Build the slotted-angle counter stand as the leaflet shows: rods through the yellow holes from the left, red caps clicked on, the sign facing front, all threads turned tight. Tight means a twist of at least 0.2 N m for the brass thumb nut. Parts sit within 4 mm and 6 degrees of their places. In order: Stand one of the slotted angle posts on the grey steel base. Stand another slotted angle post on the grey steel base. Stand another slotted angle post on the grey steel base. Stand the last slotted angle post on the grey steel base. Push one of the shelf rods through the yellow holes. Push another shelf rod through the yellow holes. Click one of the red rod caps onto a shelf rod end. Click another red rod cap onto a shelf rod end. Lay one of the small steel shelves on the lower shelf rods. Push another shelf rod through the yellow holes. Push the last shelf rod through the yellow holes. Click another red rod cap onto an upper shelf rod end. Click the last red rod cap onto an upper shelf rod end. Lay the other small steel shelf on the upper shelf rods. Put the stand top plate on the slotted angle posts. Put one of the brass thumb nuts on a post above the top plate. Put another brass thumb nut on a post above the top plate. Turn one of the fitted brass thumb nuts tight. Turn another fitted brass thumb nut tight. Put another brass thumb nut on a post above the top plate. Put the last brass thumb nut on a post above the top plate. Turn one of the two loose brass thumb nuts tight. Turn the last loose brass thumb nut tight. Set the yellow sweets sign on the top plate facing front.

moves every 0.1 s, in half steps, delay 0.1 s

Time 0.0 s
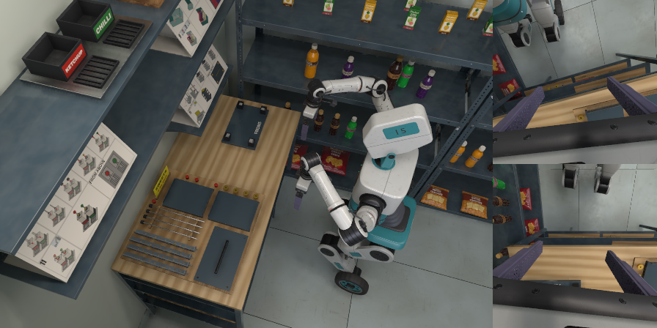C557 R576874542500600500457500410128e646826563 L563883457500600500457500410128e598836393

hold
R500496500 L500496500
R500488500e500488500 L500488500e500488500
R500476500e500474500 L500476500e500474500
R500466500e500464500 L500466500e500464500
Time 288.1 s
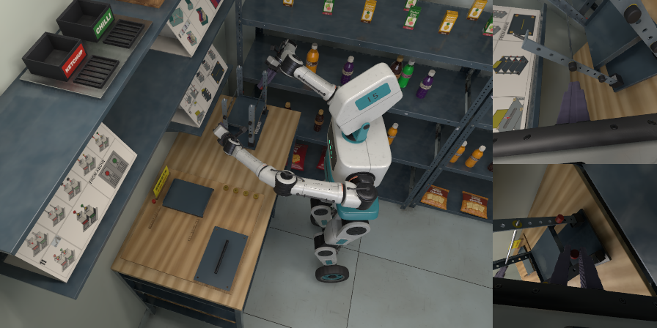C557 R518897634441568457564572525017e556820595 L471884557476547585568571479000e541843448

R441466510472500525500
R443466510472500525500
R445464512471500527500
R447464514471500527500
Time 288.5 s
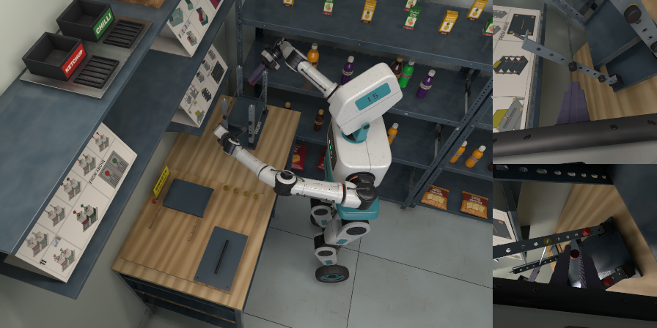C557 R505890636430544443549587507017e563827608 L471884557476547585568571479000e541843448

R451466515472502525500
R454466517472502525500
R469476513482502518500
R491492507493502507500
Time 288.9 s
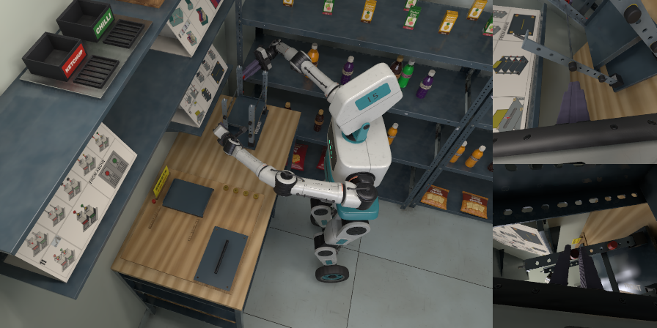C557 R495883639425521437534594491017e570839617 L471884557476547585568571479000e541843448

hold
R500500498
hold
R500502496 L503500508
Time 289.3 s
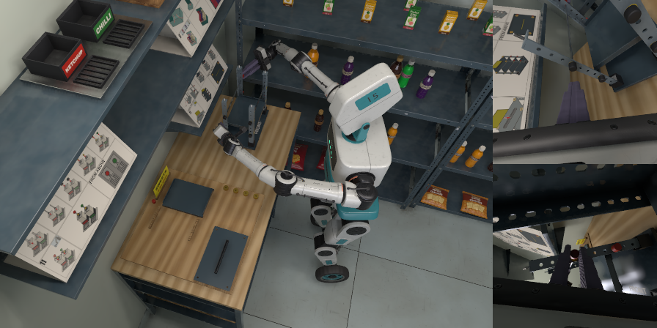C557 R495882639425520437533594490017e569838617 L471884557476547585568571479000e541843448

R499504492 L506500515
R497502490 L506502521
R497502490 L506502521
R497502490 L503500514
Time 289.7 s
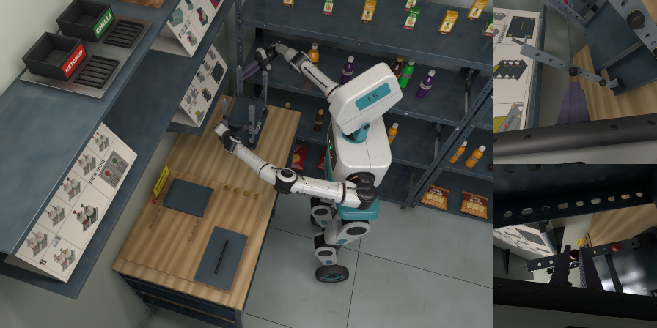C557 R495883637425520437533594490017e568837615 L472884561477547585568571479000e541843452

R497500490
R497500490 L500500500
R497500490
R499500492
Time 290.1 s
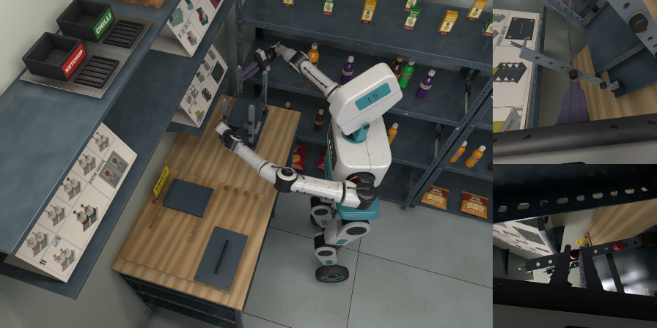C557 R494883635425520437533594490017e567835614 L472884562476547585568571479000e541843452

R500500498
R500500500
hold
hold
L503500506
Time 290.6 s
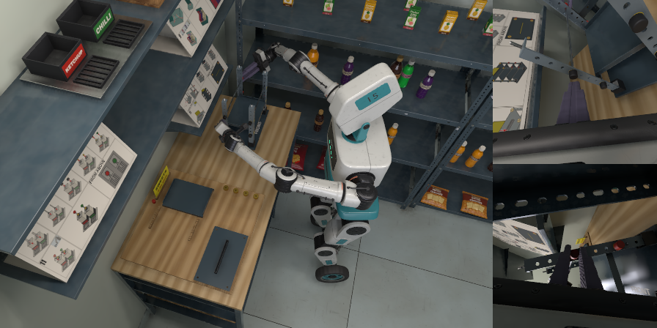C557 R494883635425520437533594490017e567835614 L472884562476547585568571479000e541843452

L503500514
R498500498 L504500516
R497500494 L503500512
R497500490 L503500510
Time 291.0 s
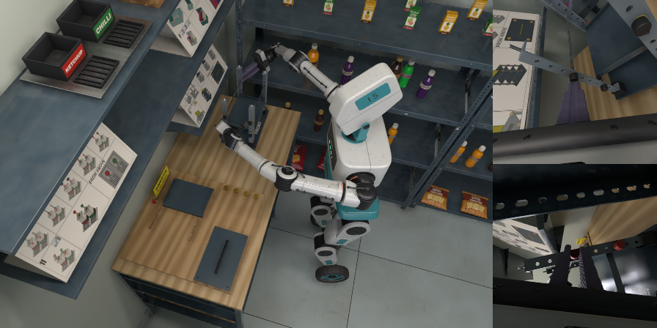C557 R494883634425520437533594490017e566835613 L473884564476547585568571479000e542843455

R497500488 L505500512
R494500485 L510500517
R494500481 L512502523
R492500481
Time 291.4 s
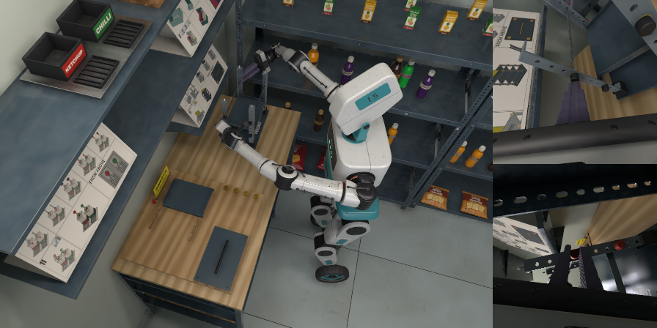C557 R494883634424520439533594489017e566833612 L472884565475548584568571480000e542843456

R492500483
R493500487 L516500518
R495500490 L515500510
R498500496 L510500503
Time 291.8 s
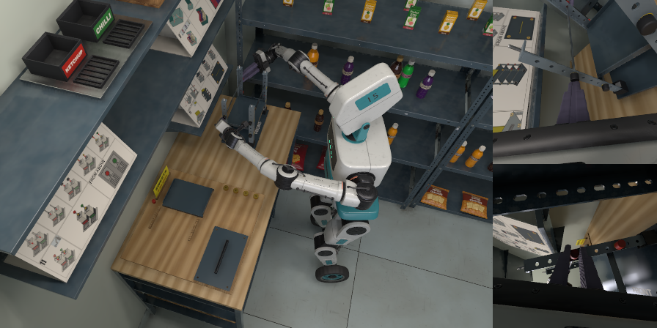C557 R494883634424520439533594489017e566833613 L472884565475548584568571480000e542843455

R498500500 L504500496
R500500504 L499500488
R503500510 L496500480
R503500512 L496500478
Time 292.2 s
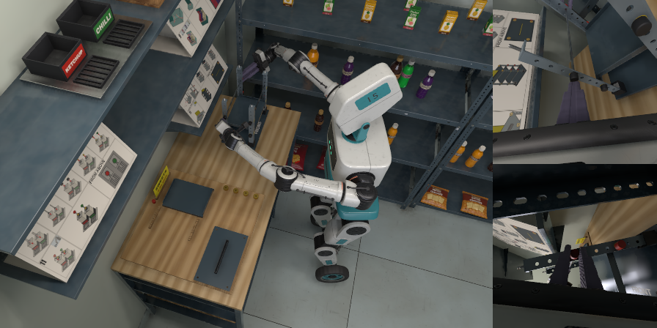C557 R494883634425520437533594490017e567835614 L472884563476547585568571479000e541843452

R503500512 L494500481
L497500488
R505502510
hold
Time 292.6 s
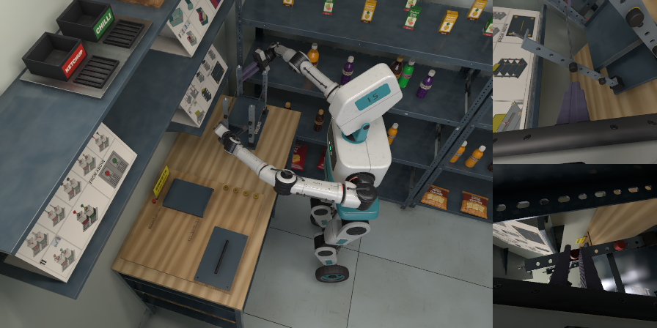C557 R494883635425520437533594490017e567836614 L471884559476547585568571479000e541843450

hold
L500500502
hold
R503502508 L503502492498496496500
R500502500 L511506467496488484500e498462464
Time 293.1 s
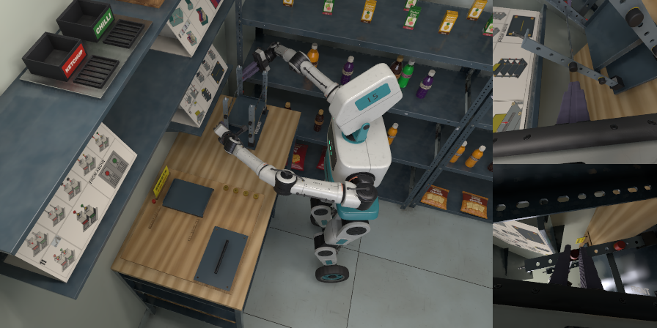C557 R494883635425520437533594490017e567836614 L472884559476548585568570479000e541842449

R500500496500502500515 L516506444495482472500e501444450
R502500496 L517508434495478468500
L517510434493478469500
L519510436493478471500
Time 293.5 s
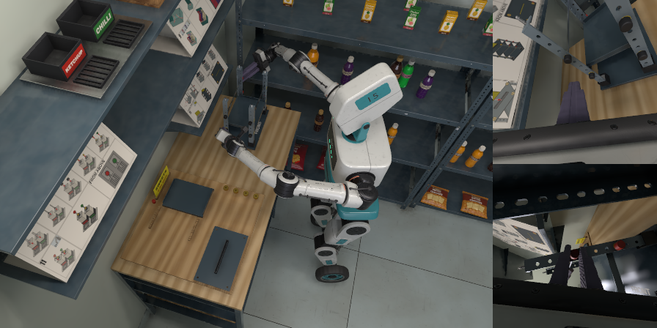C557 R494883634425520437533594490017e567835613 L475886547475556579583555488000e542830438

L520510438495478470500
L520510438495478470500
R507500507 L518510438493478471500
R529500525500500496500 L518508438493476473500
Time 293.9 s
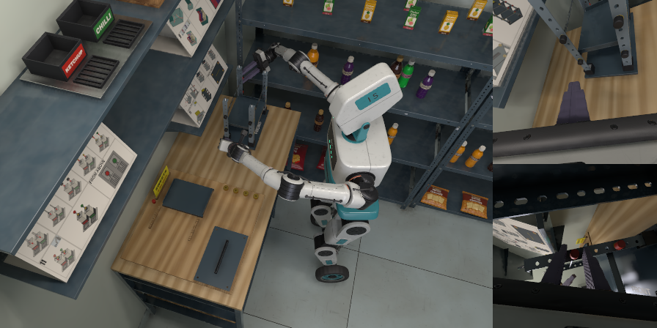C557 R494883634425520437533594490032e567835614 L479888532475564572594534502000e545820430

R546506535501502490500 L520508440495474472500
R545524527504506477500 L518508440493474473500
R540538514507510467500 L516508440493474475500e523458494
R537544504506510465500 L516508440493474475500e523462490
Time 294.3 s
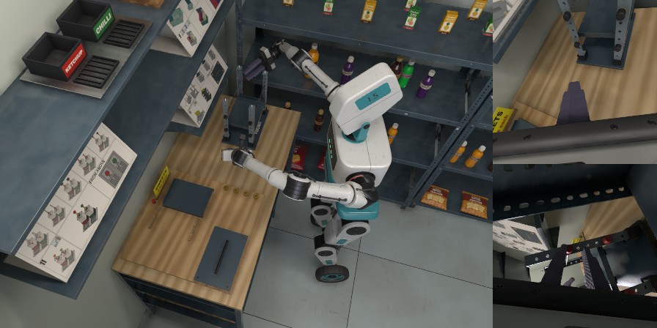C557 R503887640426531440545589490032e568832614 L483889519475573564597515521000e550810427

R538542500506512465500 L518508440495472476500e518472482
R538542498506512465500 L518508442494470477500e518478476
R540540496506512463500 L518508442494472477500e516484476
R542538494504512463500 L516508442494470479500e516484478
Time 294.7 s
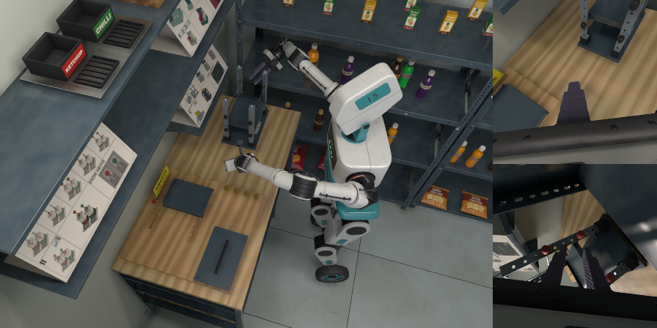C557 R512896640432552449566575488032e562826607 L487891505476580556591498542000e554805421

R541536492504514465500 L516508444494470479500e516486476
R543534487504514465500 L516506446496470478500e516488476
R544532483504514465500 L516508444496468480500e516490476
R548530481504514465500 L516508442494468481500e516492476
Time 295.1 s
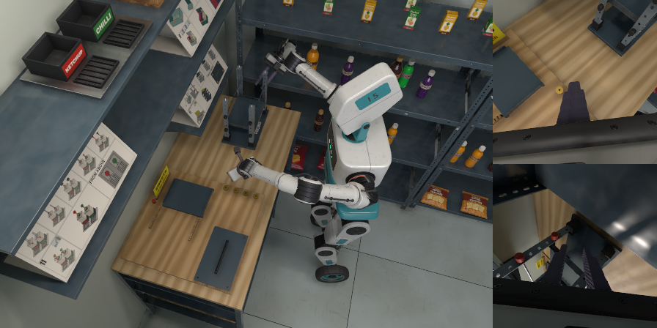C557 R521904638443571458582555482032e556823597 L490893493477585547577486562000e557802416

R550528479504516465500 L516506444494468481500e514494476
R549526473504516465500 L516506446494468483500e513496474
R549524469502516466500 L516508446494466483500e513496474
R553522466502516466500 L516506446494466485500e513498474
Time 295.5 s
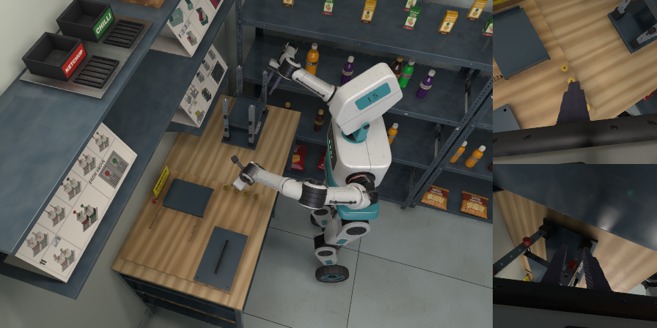C557 R532910632459585467590533472032e550823585 L494894480478590538557480580000e561801410

R555520464503516468500 L516506446494466485500e513502472
R561516463503516468500 L516506446494466485500e513504472
R566510463500516466500 L516506446494466485500e511506473
R573506466498518466500 L516506446495466486500e511508471
